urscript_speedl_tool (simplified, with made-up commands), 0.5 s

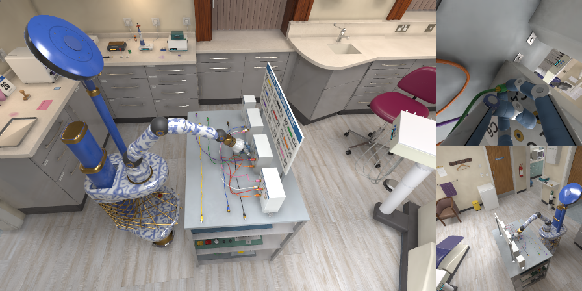R 210 1017 832, 75 66 7, 66 -75 8, 19, tips 0 29 102, 10 -4 143, -11 -8 142. Base. Camera 1968, 1 75 66, 100 -2 0

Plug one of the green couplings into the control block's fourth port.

speedl(in_tool([-0.001, 0.006, 0.006, 0.00, 0.00, 0.00]), a=5)
rq_move(248)
set_thumb([0.000, 0.000, 0.000])
set_index([0.000, 0.000, 0.000])
set_middle([0.000, 0.003, 0.001])
set_base([0.000, 0.000, 0.000])
